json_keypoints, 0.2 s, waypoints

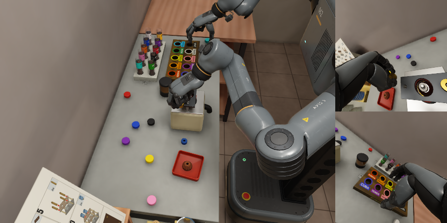R 490 -260 996, 1 0 -100, 100 -1 1, 73, tips 17 2 123, 28 91 125, 6 91 125, -13 40 67. L 533 125 992, 0 -1 -100, -89 -45 0, 16, tips 16 -30 123, 25 -62 125, 6 -62 124, -14 -43 56. Base. Camera 472 717 1642, 12 -64 -76, -99 -16 -2
{"right": {"points": [488.9, -260.3, 1116.2, 444.0, -259.8, 995.6, 536.6, -260.5, 996.8], "thumb": [16.8, 1.9, 123.5], "index": [27.6, 90.6, 124.7], "middle": [5.6, 91.2, 124.7], "ring": [-13.1, 40.3, 66.7]}, "left": {"points": [532.9, 125.4, 1112.4, 517.1, 116.6, 992.5, 548.9, 132.8, 992.4], "thumb": [16.2, -29.9, 123.2], "index": [24.8, -61.8, 124.8], "middle": [5.6, -62.3, 124.3], "ring": [-13.6, -43.3, 56.2]}, "base": [0.0, 0.0, 0.000]}

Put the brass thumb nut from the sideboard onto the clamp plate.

{"right": {"points": [488.9, -260.1, 1116.2, 443.9, -259.6, 995.6, 536.8, -260.2, 996.7], "thumb": [17.1, 1.8, 123.5], "index": [27.6, 91.2, 124.6], "middle": [5.6, 91.8, 124.7], "ring": [-13.3, 40.3, 66.8]}, "left": {"points": [518.3, 106.3, 1114.5, 509.4, 99.9, 994.6, 526.5, 112.1, 994.5], "thumb": [19.1, -50.7, 116.3], "index": [23.9, -50.0, 120.9], "middle": [5.6, -53.8, 120.9], "ring": [-13.4, -42.6, 56.5]}, "base": [-0.1, 0.0, 0.000]}
